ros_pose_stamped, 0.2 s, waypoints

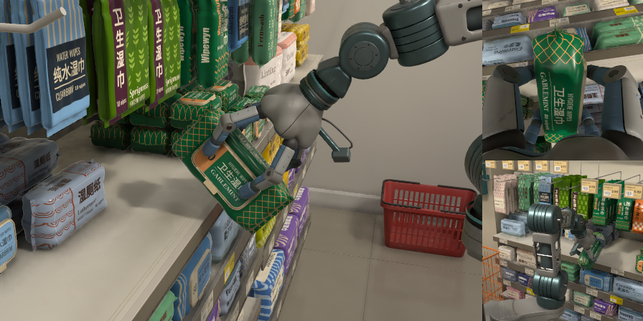R 593 -74 96, 68 0 -73, 59 60 54, 102, tips 0 -61 158, 60 0 159, 0 60 160, -61 0 159. Camera 370 807 443, 23 -91 -36, -97 -25 3
pose: {position: {x: 0.5926, y: -0.0743, z: 0.0965}, orientation: {x: 0.417, y: 0.833, z: 0.162, w: 0.327}}
gripper: {position: 0.1016}
thumb: {thumb_x: 0.0000, thumb_y: -0.0609, thumb_z: 0.1585}
index: {index_x: 0.0599, index_y: 0.0000, index_z: 0.1593}
middle: {middle_x: 0.0000, middle_y: 0.0597, middle_z: 0.1597}
ring: {ring_x: -0.0610, ring_y: 0.0000, ring_z: 0.1591}

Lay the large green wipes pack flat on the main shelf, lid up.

pose: {position: {x: 0.5937, y: -0.0565, z: 0.0986}, orientation: {x: 0.553, y: 0.743, z: 0.226, w: 0.303}}
gripper: {position: 0.0866}
thumb: {thumb_x: 0.0000, thumb_y: -0.0477, thumb_z: 0.1583}
index: {index_x: 0.0409, index_y: -0.0070, index_z: 0.1573}
middle: {middle_x: -0.0030, middle_y: 0.0426, middle_z: 0.1577}
ring: {ring_x: -0.0360, ring_y: -0.0070, ring_z: 0.1561}
